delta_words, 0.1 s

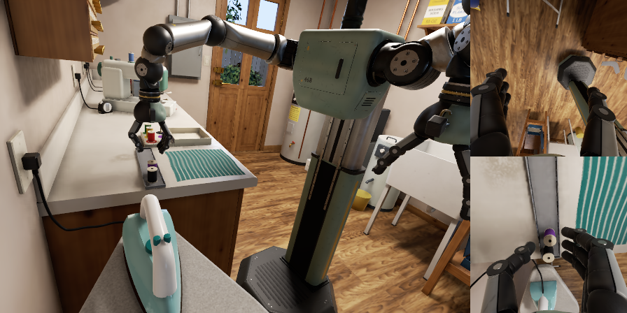R -234 295 718, 1 100 1, 90 -1 43, 42, tips 0 -31 145, 23 29 146, 0 29 146, -23 29 146. L 358 170 379, 0 100 0, -54 0 84, 126, tips 0 76 145, 23 -74 147, 0 -74 147, -23 -74 147. Base. Camera 391, 5 38 92, 99 -12 0

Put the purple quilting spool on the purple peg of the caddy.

R right 4 down 1 near 13 tipaway 0 open 1t500500500i500500500m500500500r500500500 L right 0 tipaway 0 B500500500
